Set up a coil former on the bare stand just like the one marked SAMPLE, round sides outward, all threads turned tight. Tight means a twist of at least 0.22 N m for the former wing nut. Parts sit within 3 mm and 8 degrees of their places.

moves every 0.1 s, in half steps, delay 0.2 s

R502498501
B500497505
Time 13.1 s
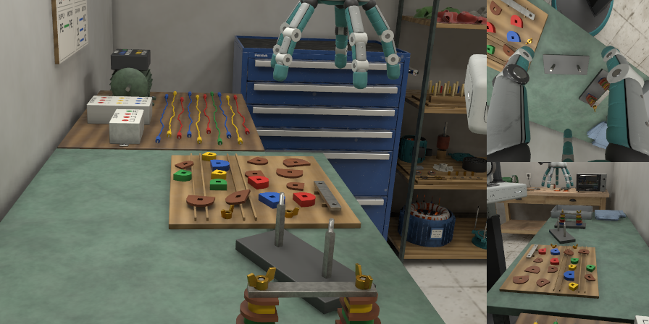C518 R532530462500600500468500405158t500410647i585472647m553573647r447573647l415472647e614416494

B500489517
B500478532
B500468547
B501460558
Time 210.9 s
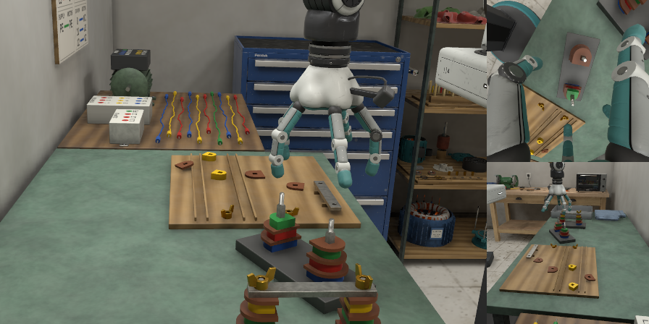C518 R531566468501600499401501513130t500427647i609464632m543559647r457559647l387464629e589429504

R482496615502444501500t500507500m494491500r506492500
R480496616500442502500t500508500m493491500r506491500
R481498613500442500500t500508500m493491500r507491500
R481498611502440500500t500508500m493491500r507491500
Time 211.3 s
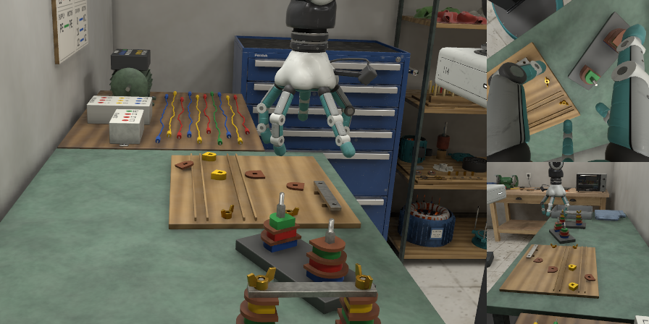C518 R527564492501600499404501473107t500434647i609464632m535548647r464549647l387464629e590426515

R481500611502440501500t500508500m493490500r507491500
R481500613502440501500t500508500m493490500r507491500
R481502613502440501500t500509500m493490500r507490500
R481504613500440500500t500510500m497495500r504494500
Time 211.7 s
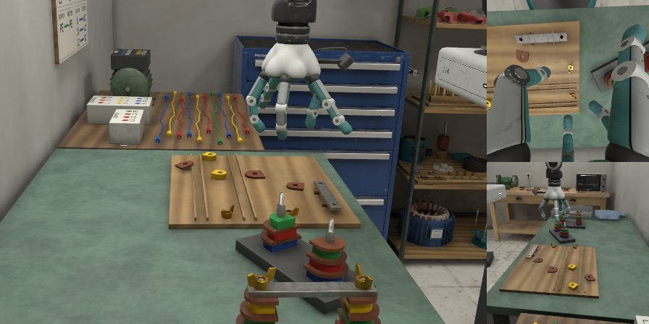C518 R522564517501600500426501433083t500445647i609464632m527537647r472538647l387464629e589425525

R481512613500442500500t500510500m497495500r503495500
R479524612502444501500t500511499r503496499
R482538607502446501500t500506499
R483550603502448501500t500506500
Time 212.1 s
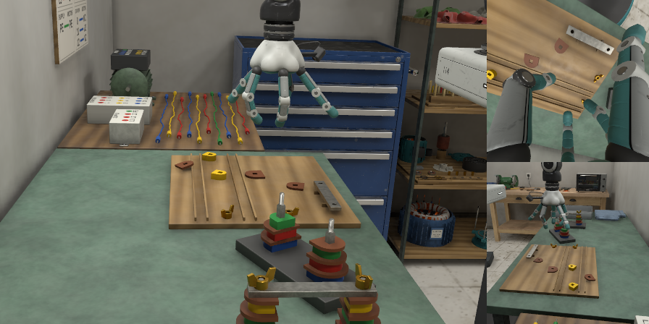C518 R518566541501600499462500407062t500457647i609464632m521529647r478530647l387464629e585427534

R484566592500454502500t500501500m499499500
R487578577500460500500t500505499i502499498m497496498r503496499l502500502
R492578553502468500500t500502500i503499497m500500499r500500501l500499500
R495570530502476501500t500503499m499499499r501499499l501500501
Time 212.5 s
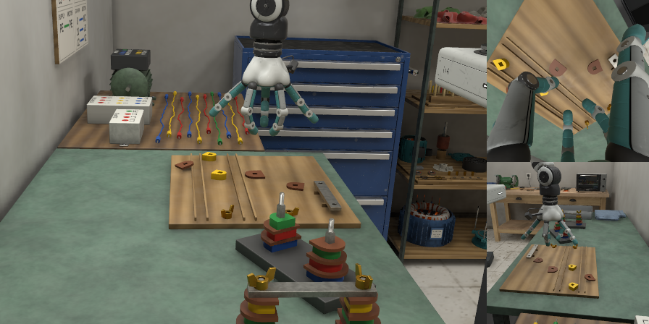C518 R514579562501600499498499400054t500463647i609464632m520527647r480528646l387464629e576434545

R499550513502486501500t500501501m501502501r499502501l500500499
R501528504500494502500i504499496r499501500
R502510500500498502500l499500499
R502502500i503499498
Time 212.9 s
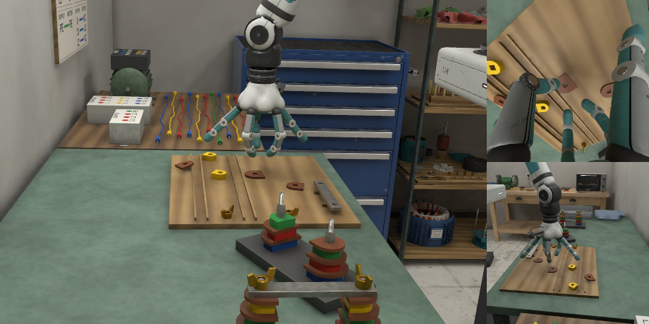C518 R513592568501600500514500401051t500466646i609464633m519527646r481527646l388463630e567444551

hold
Ri503499497
hold
hold
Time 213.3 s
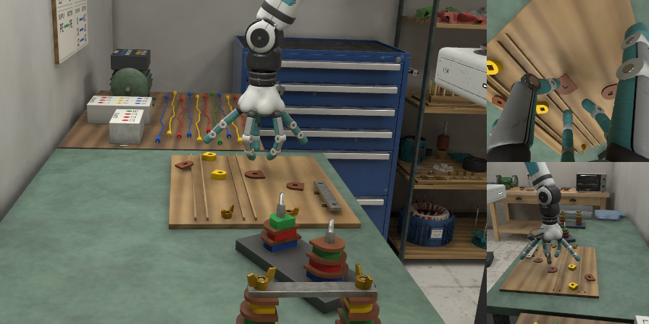C518 R513593568500600500515500401052t500466647i611464631m520527647r480528646l387463629e566445551

hold
hold
R502498500
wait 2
R500516500
R500532502
R500538502
R502534501
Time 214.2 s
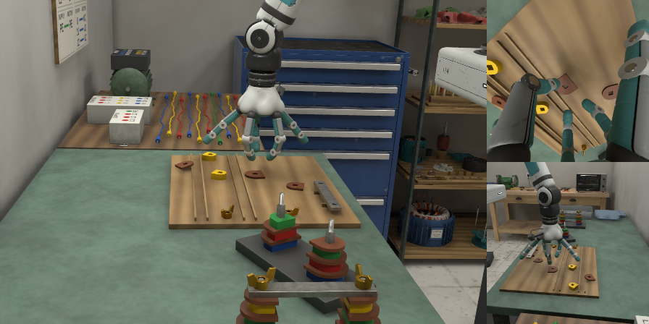C518 R512594568500600500515500401052t500466647i613463629m520527647r480528646l387463629e565446551

R502528500
R502522500
R502516500
R502510500
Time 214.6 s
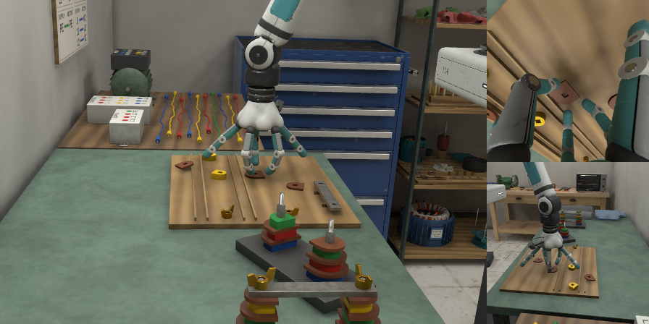C518 R512602568501600500515500401052t500466647i613463629m520527647r480528646l387463629e561451553

hold
Rt500499500
Rt500503499m499499500r501499500
Rt500506500m497496500r503497500
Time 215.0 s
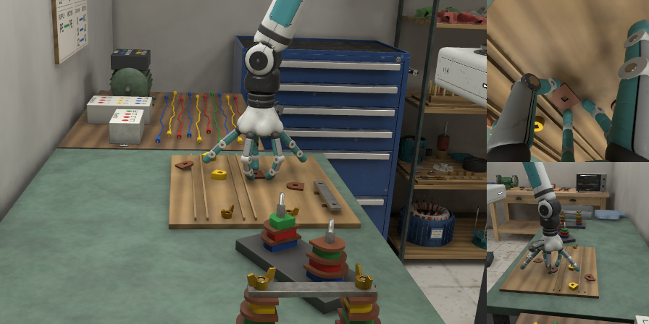C518 R512605568500600500515500401052t500466647i613463629m520527647r480527646l387463629e560453553

hold
Rt500505500m497496500r503497500
Rt500500499m499500500r501499500
Rt500504498i499500501m498497499r501498499l501500501
Rt500506497i496501504m497496498r503496498l505502504
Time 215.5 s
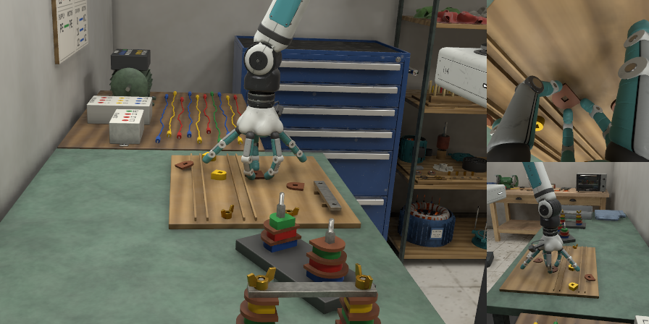C518 R512605568500600500515500401044t500471647i613463629m518525647r482525647l387463629e560453553

Rt500506498i494502505l506502505
Rl506502505
R502498501i496501503r502497499l505502504
R502496501i494502504l505502504
Rt500501500i494502505m498498499l505502504
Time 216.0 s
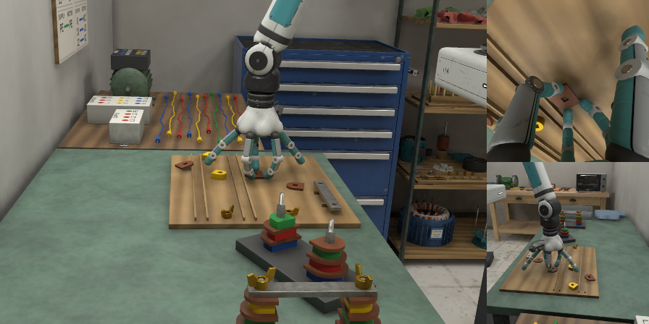C518 R512605568500600500515500401039t500476645i607465634m517523646r482524646l392465633e560453553

R502494500i495502504r502498499l505501503
R502492500t500503499i496501503m498498499r502497499l504501503
R502490500m498497499l505501503
R502486500t500504499i497501502m497497499r502497499l506502503
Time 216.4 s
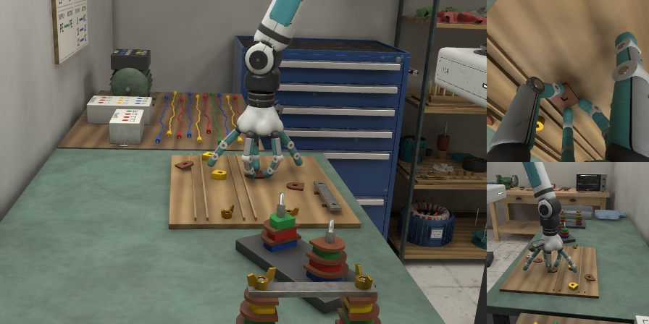C518 R512604568500600500515500401036t500476645i602467638m516521645r484522645l398467638e560453553

R502480500t500505498i496501502m497496498r503496498l506502504
R502474500i496502502l506502503
R502470501i496502502l505502503
R502466501i495502503
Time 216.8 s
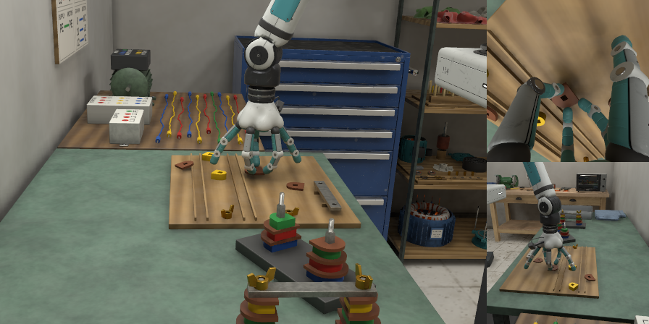C518 R512601568500600500515500401035t500476645i598468641m516521645r484522645l405469642e562451552

R500466500i495502503l503501501
R500478500i495501502
hold
hold
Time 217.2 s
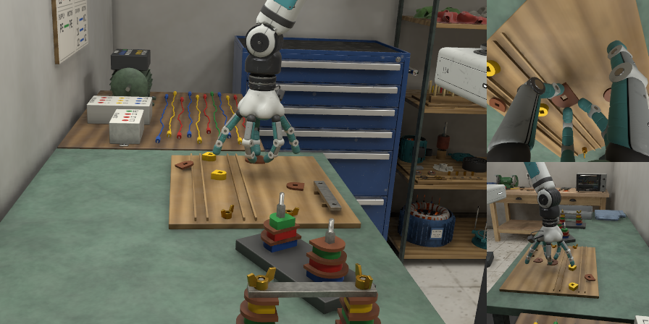C518 R512594568500600500515500401035t500476645i592470644m516521645r484522645l410471645e565446551

hold
R503480497500504500500
R503458493500508500500
R503434477500514500500
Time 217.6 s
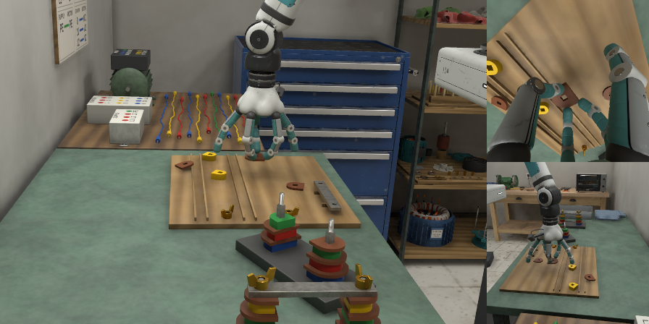C518 R512593568501600500514500401035t500476645i589471645m516521645r484522645l411471645e565446551

R504416456500520500500
R504412429500528500500
R505420408498534500500
R506438394498538500500
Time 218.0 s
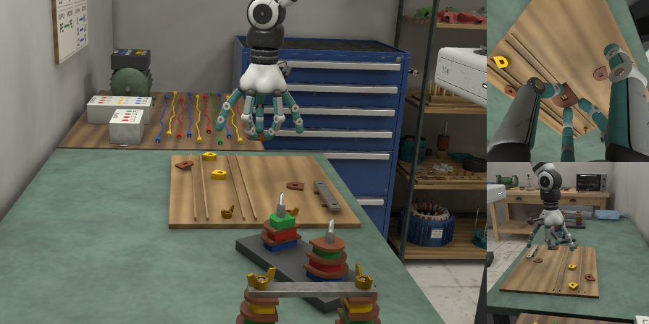C518 R513578561500600501501501400035t500476645i589471645m516521645r484522645l411471645e573437546

R506454386500540498500
R507470379500542498500
R506482377498544500500
R508492377498544500500
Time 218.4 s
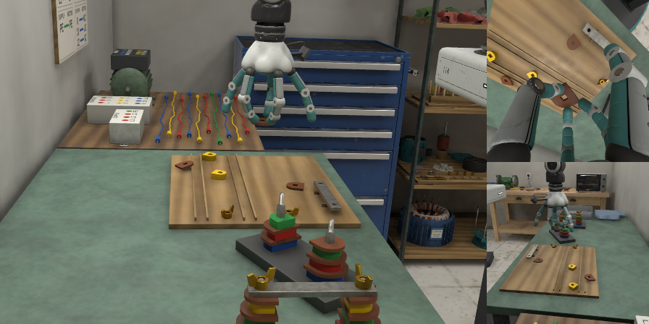C518 R514566537500600501472501404035t500476645i589471645m516521645r484522645l411471645e582429535

R508498377498544500500
R506500375498542500500
R506500375498540499500
R506500377498536499500
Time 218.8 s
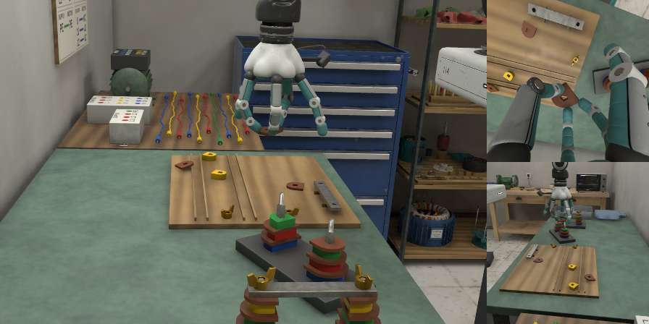C518 R515564510500600501442501419035t500476645i589471645m516521645r484522645l411471645e585428524

R505498382498532500500
R507500396498526500500
R505500415498518500500
R504500446498510500500
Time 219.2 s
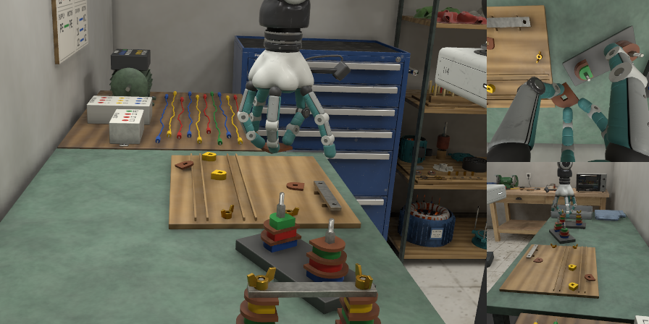C518 R516564483500600501423501437035t500476645i589471645m516521645r484522645l411471645e584430513

R503500470498504500500
R502498489
R502498500498500500500
hold
